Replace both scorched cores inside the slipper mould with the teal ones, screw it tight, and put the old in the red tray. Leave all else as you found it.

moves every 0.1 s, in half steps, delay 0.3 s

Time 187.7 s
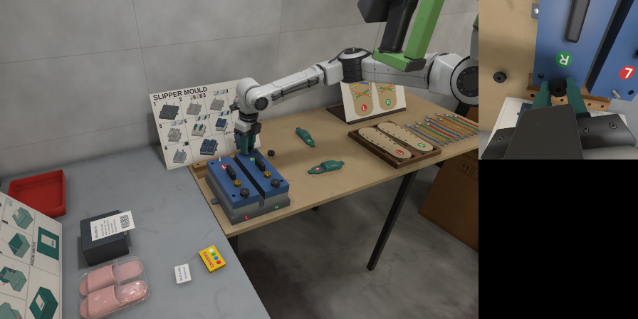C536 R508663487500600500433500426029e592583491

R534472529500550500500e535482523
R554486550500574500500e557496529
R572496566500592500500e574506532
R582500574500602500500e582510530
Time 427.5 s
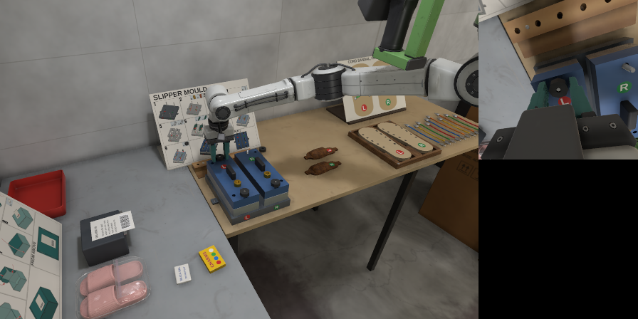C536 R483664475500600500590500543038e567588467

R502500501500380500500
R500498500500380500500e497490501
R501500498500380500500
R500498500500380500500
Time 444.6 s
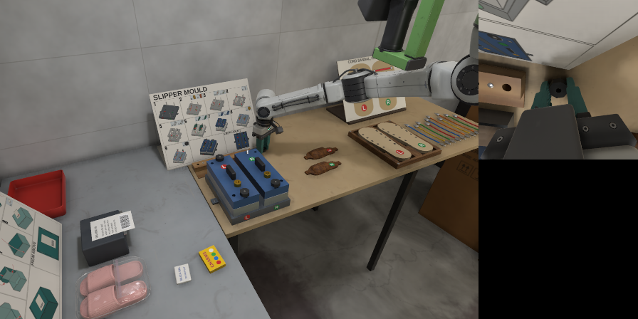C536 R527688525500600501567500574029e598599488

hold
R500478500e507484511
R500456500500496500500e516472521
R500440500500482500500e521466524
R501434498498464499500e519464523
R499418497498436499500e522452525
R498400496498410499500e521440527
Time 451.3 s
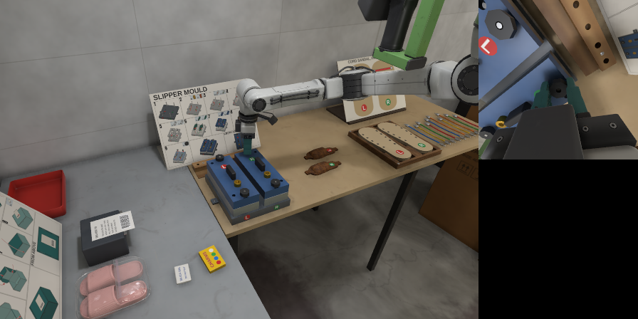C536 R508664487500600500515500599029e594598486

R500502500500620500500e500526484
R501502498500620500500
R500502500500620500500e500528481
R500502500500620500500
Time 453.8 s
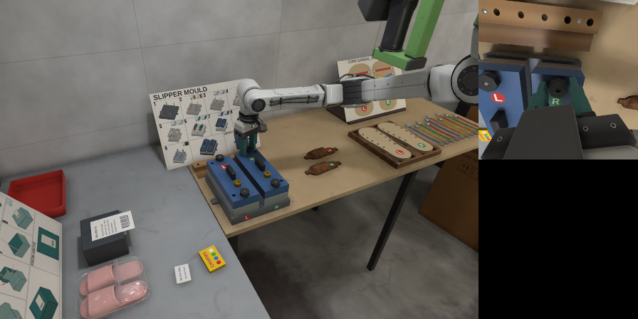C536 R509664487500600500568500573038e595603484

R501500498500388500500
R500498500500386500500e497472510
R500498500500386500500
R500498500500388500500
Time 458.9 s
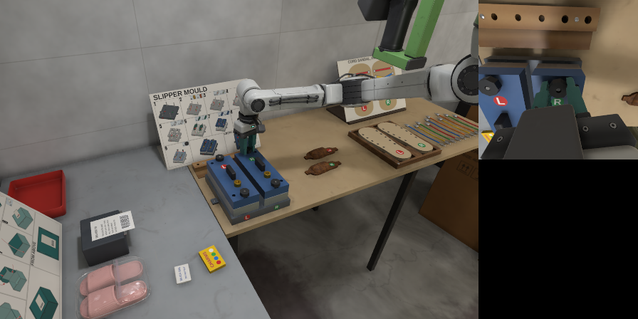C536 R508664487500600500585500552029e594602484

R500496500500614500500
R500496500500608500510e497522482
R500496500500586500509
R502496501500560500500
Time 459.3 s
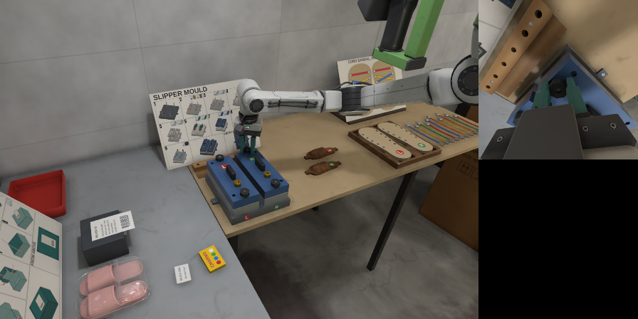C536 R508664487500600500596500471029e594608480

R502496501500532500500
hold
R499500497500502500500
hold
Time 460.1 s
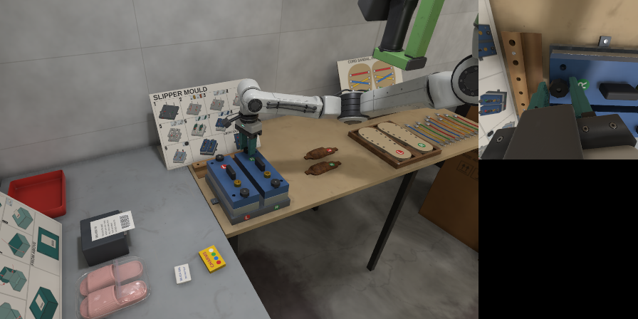C536 R508664487500600500563500422038e593613476

R501500498
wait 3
R500500500500450500500e501484514
R500500500500400500500
R502498501500382500500
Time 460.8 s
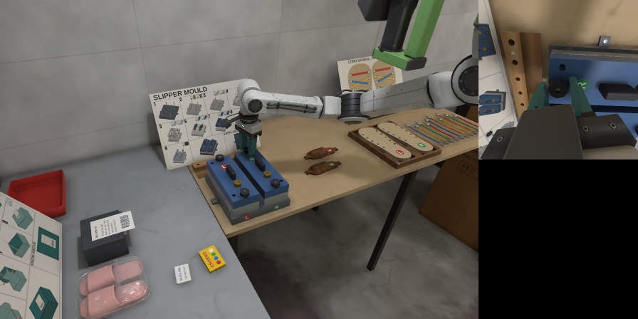C536 R509664487500600500563500422038e593613476

R500498500500382500500e503470523
R501498498500380500500
R500498500500380500500e499468521
R500500500498380499500
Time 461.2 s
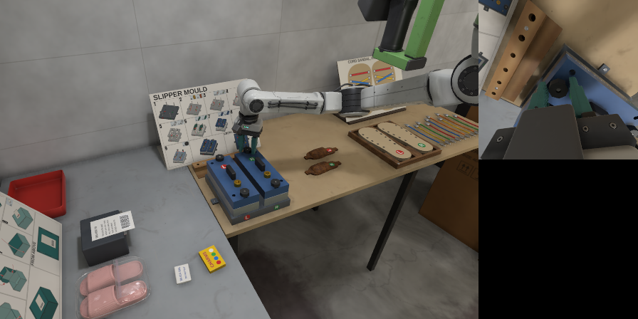C536 R509664487500600500598500480038e594609480

R500498500498382499500
R501498498500382500500e498472515
R500498500500380500500
R500500500500380500500e497472512
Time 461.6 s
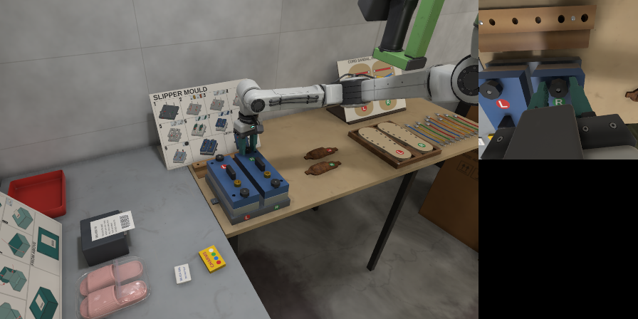C536 R508664487500600500577500564038e594603484

R501500498500380500500
R500498500500380500500
R500498500500380500500e495474509
R500498500500382500500
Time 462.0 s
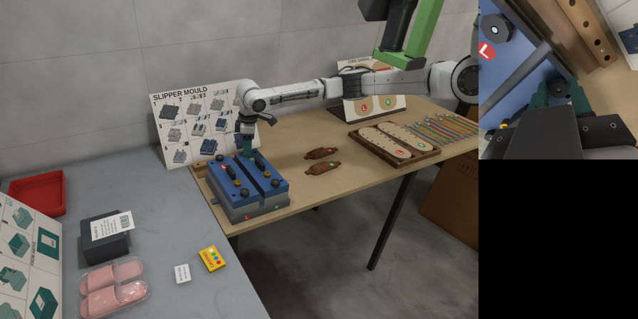C536 R508664487500600500499500600038e594597487

R502498501500382500500
R500500500500380500500e499478506
R500500500500380500500
R498498499500380500500e495478504
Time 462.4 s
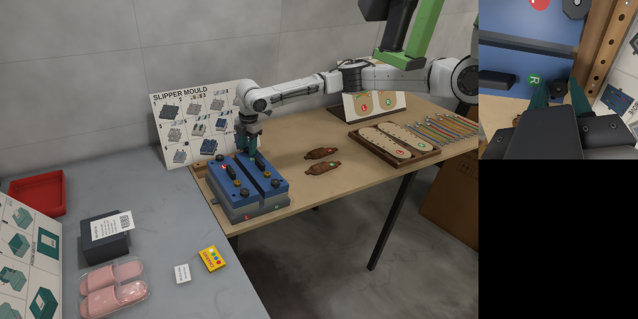C536 R509664487500600500429500570038e593592488

R501498498500380500500
R500498500500380500500e498482503
R500500500500382500500
R500498500500382500500e496482502
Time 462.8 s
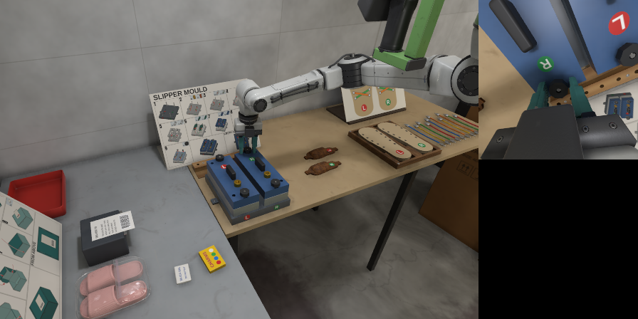C536 R508664487500600500403500478038e593588489

R501498498500386500482
R500498500500408500500
R500500500500436500500
R500500500500468500500e497492501
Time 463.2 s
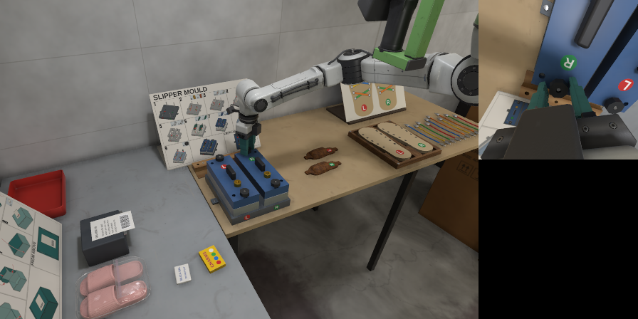C536 R509664487500600500455500411038e592584490

hold
hold
hold
R500500500500500500500
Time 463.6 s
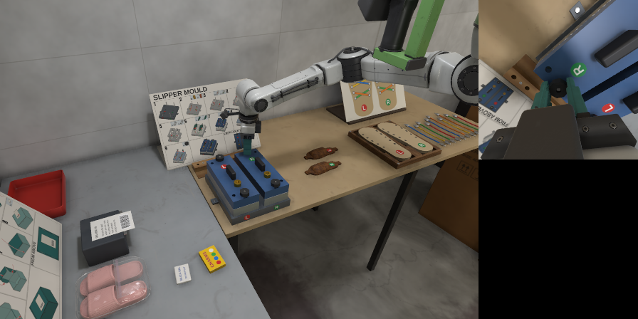C536 R509664487500600500494500400029e591582490

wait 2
R500500500500550500500
R500500500500598500500e501512498
R500500500500618500500
R500500500500620500500e504514498
R500500500500620500500
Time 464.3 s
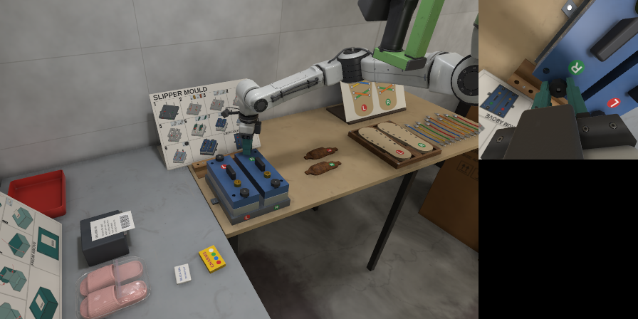C536 R509664487500600500469500405029e592583490

R500500500500620500500e504514498
R500500500500620500500
R500500500500620500500
R500500500500620500500e505518496
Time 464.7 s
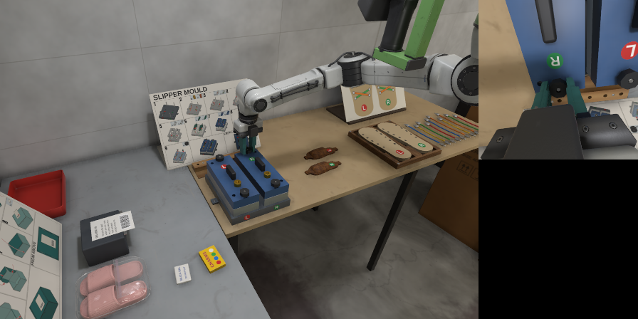C536 R508664487500600500407500464029e592586490

R500500500500620500500
R500500500500620500500
R500500500500620500500e504522493
R501500498500620500500
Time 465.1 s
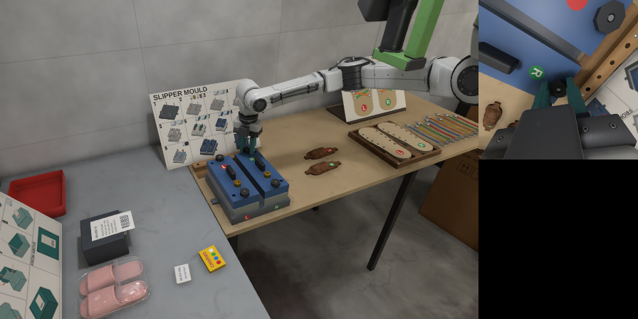C536 R508664487500600500413500550029e593590489

R501500498500618500500e504520493
R501500498500618500500
R501500498500620500500e502524489
R501500498500620500500
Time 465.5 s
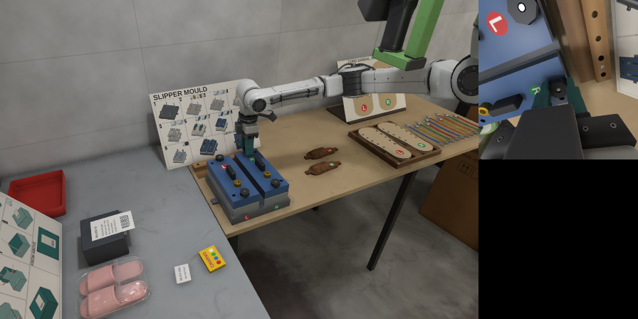C536 R508664487500600500484500599029e594595487

R501500498500620500500e500526488
R501500498500620500500
R501500498500620500500
R501500498500618500500e499526483
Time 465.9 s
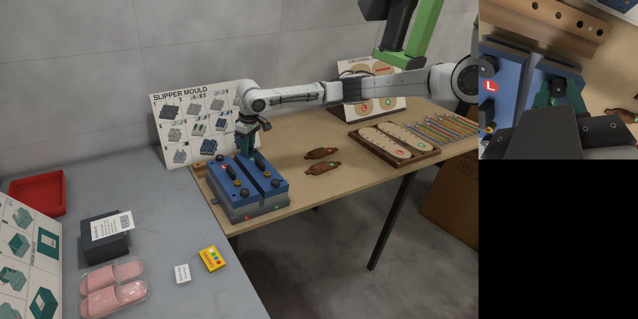C536 R508664487500600500567500574029e594600485

R501500498500618500500
R501500498500620500500e497526482
R501500498500616500510
R501500498500592500509
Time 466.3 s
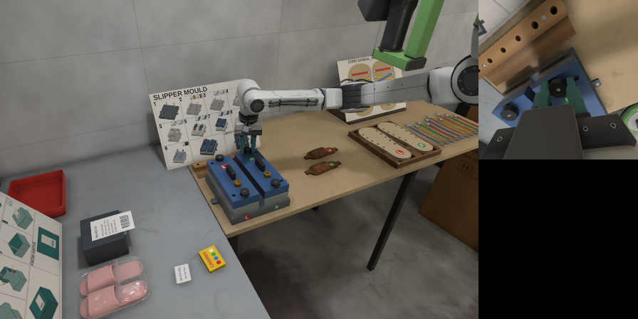C536 R508664487500600500600500506029e594606482

R501500498500562500500
R501500498500532500500
Re501496503
hold
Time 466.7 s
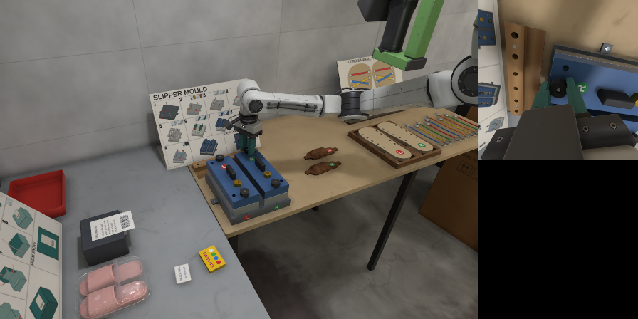C536 R508664487500600500570500428029e594612478

hold
hold
hold
R500498500500450500500
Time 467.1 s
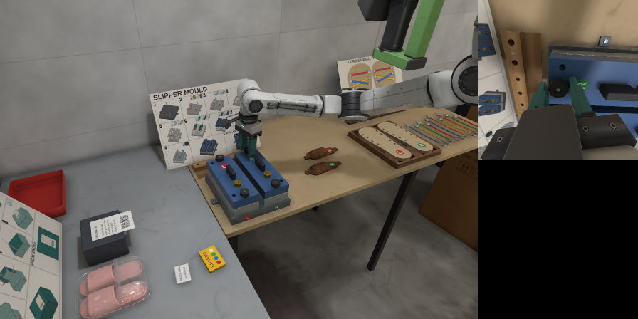C536 R509664487500600500563500422038e594612477

R500498500500400500500
R499498502500382500500e505470524
R500500500500380500500
R500498500500380500500e501468522
R501498498500380500500
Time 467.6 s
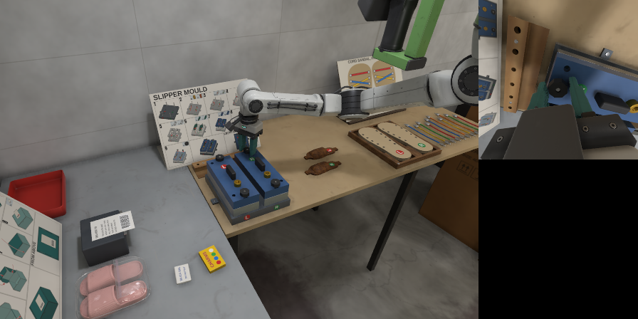C536 R509664487500600500586500450038e594610479

R502498501500380500500
R500500500498380499500e498470515
R500498500498380499500
R500498500500380500500e496470514
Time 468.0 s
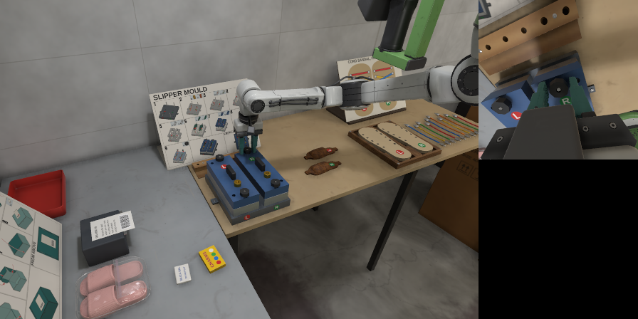C536 R508664487500600501593500536038e595604483

R500498500500380500500
R500498500500380500500
R500500500500380500500e497474510
R500500500500380500500
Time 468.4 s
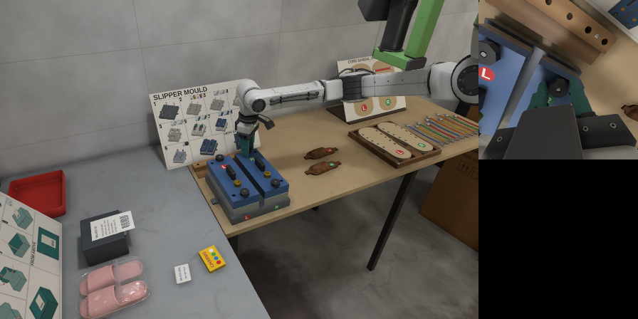C536 R509664487500600500530500595038e594598486

R500498500500380500500
R501498498500380500500e499478506
R500498500500380500500
R500498500500380500500e497478505
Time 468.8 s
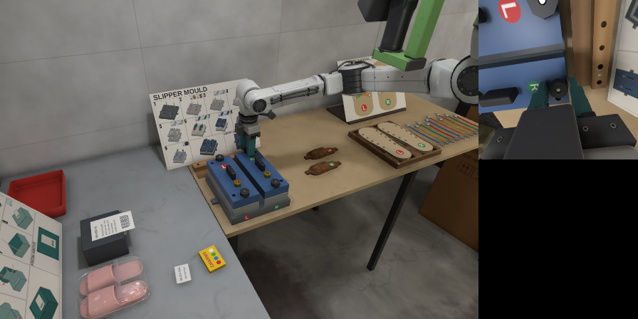C536 R509665487500600500445500583038e593593488

R501500498500380500500
R500498500500380500500e495480504
R500500500500380500500
R500500500500380500500e496482502
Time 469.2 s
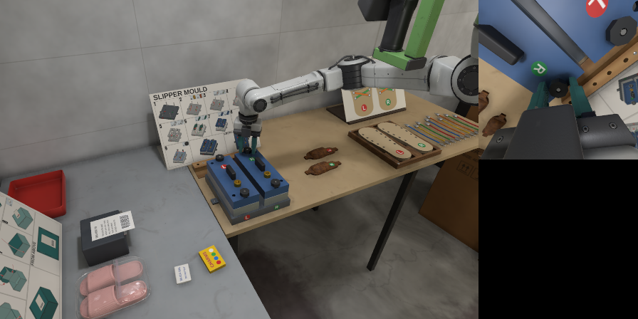C536 R509664487500600500400500509038e593588489

R500498500500380500500
R500498500500384500482
R501500498500406500500e496486502
R500498500500434500500
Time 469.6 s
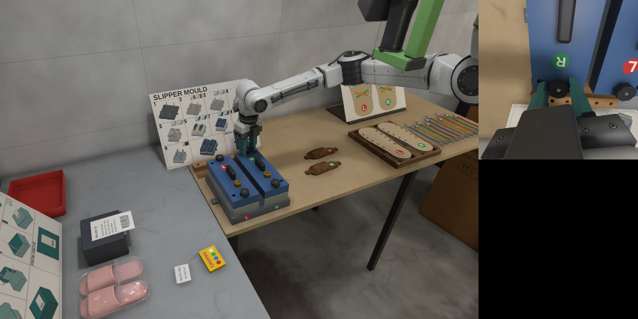C536 R509665487500600500431500428038e592585490

R500498500500466500500
hold
R500500500500498500500
hold
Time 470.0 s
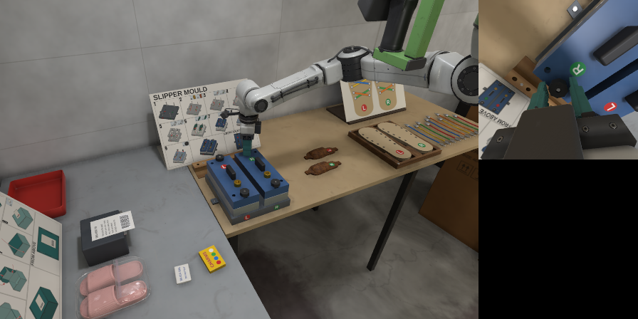C536 R508664487500600501493501400038e591582490

hold
hold
R500500500500550500500
R500500500500600500500
R500500500500618500500e504514498
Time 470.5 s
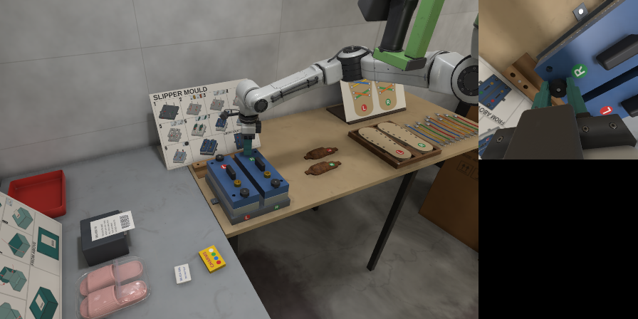C536 R509664487500600500499500400029e591582490

R501500498499620502500
R501500498499620502500e504512500
R501500498500620500500
R500500500500620500500
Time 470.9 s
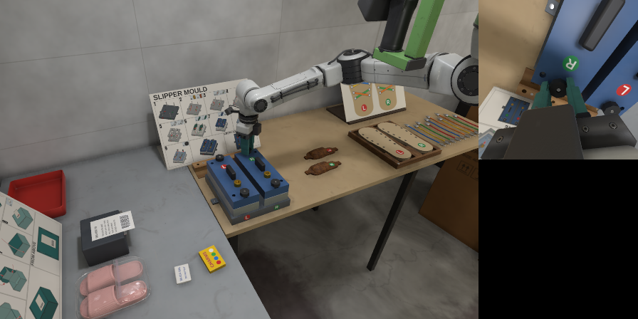C536 R508664487500600500444500417029e592584490

R500500500499622502500e504518498
R500500500500622500500
R500500500500620500500
R501500498500620500500e505520496
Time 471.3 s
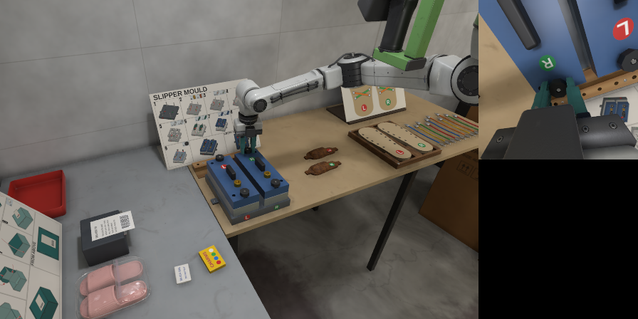C536 R508664487500600500400500492029e592588489

R501500498502620501500
R501500498502620501500
R500500500500620500500e505524491
R500500500500620500500
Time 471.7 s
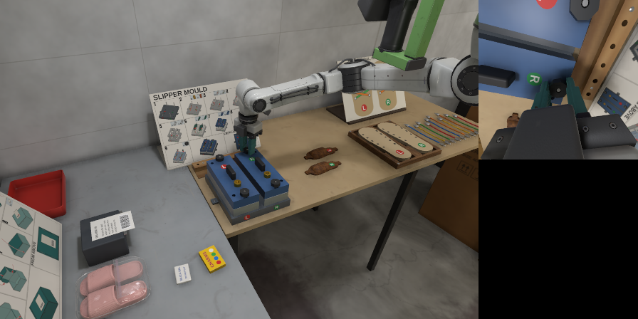C536 R508665487500600500432500573029e593592488

R500500500500620500500e502520492
R501500498500620500500
R501500498500620500500
R501500498500622500500e501526487
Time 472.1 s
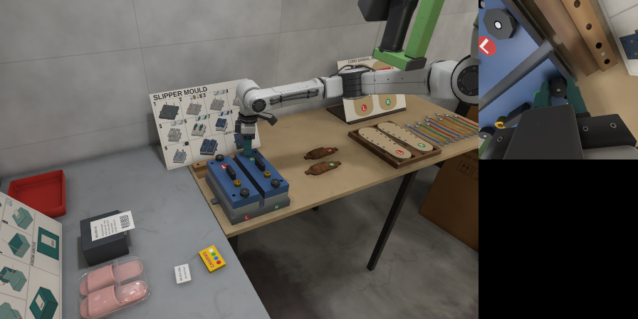C536 R508665487500600500514500599029e594597487

R501500498500622500500
R501500498500620500500
R501500498500620500500e497528482
R501500498500620500500
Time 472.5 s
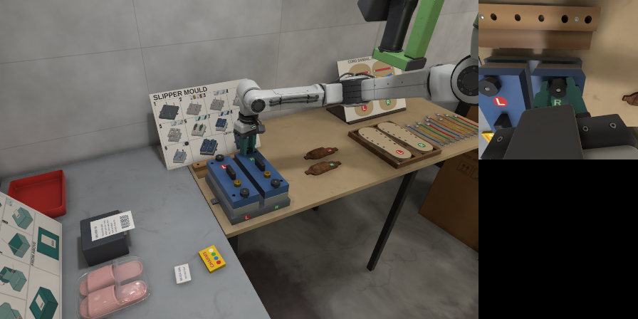C536 R508665487500600500586500551029e594602484

R501500498500616500510
R501500498500594500509e496520484
R501500498500566500500
R500500500500534500500
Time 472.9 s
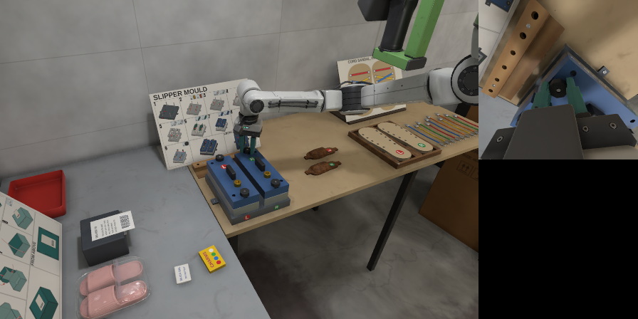C536 R508665487500600500597500475029e594609480

hold
hold
R500498500500500500500
hold
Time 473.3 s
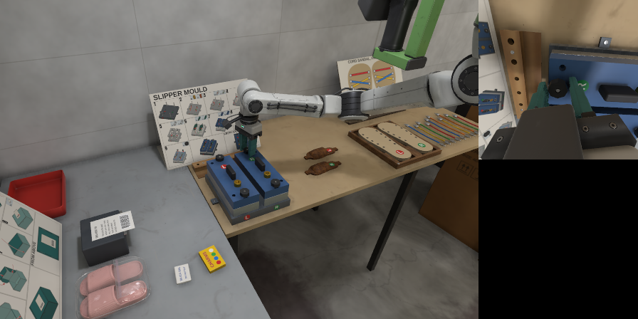C536 R509665487500600500563500423038e594612477

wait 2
R501500498500452500500
R501500498500402500500e504476521
R500498500500384500500
R501498503500382500500
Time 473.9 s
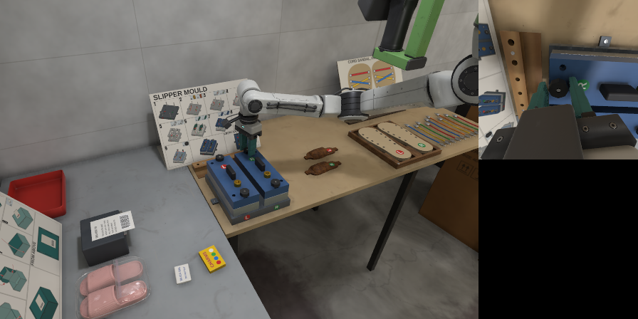C536 R508665487500600500566500425038e593612477

R500498500500382500500e502470520
R500498500500382500500
R500498500500382500500e500470519
R501500498500382500500
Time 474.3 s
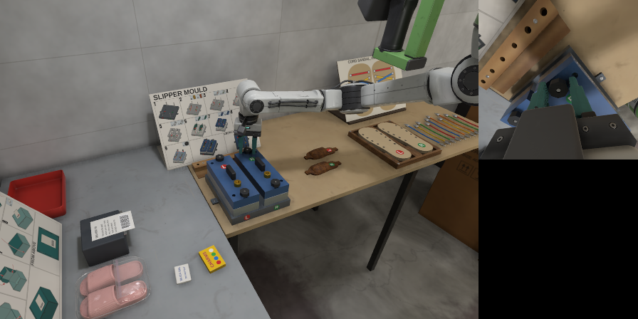C536 R509665487500600500600500501038e594607481

R500498500500384500500
R500500500498384499500e496472511
R500498500500382500500
R501498498500382500500e498472511
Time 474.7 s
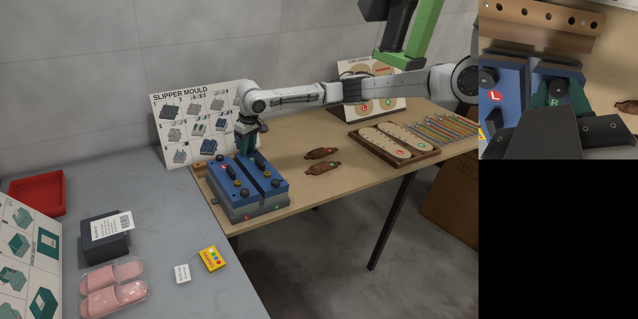C536 R509665487500600500563500578038e595601485

R501500498500382500500
R499500502500382500500
R500500500500382500500e496476507
R500498500500382500500
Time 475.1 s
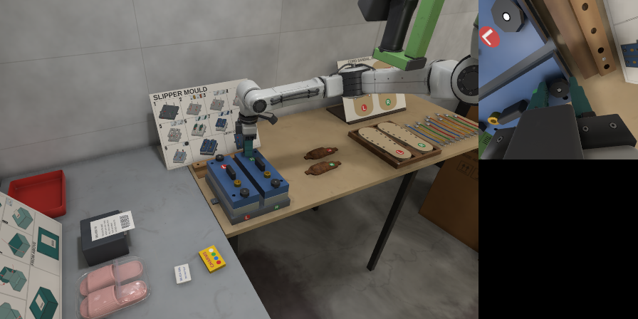C536 R509665487500600500481500598038e594595487

R502498501500382500500
R500498500500388500500e497480505
R500498500500410500500
R499498497500438500482
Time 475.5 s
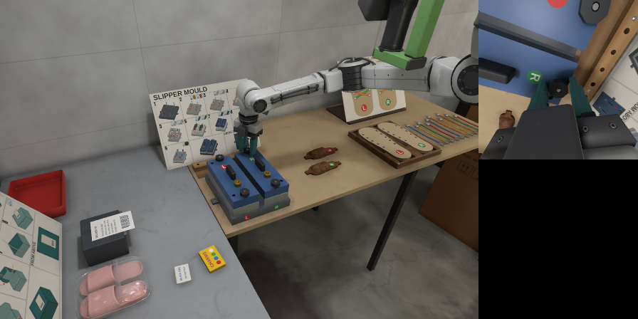C536 R509665487500600500412500547038e593590489

R500500500500468500500
hold
hold
hold
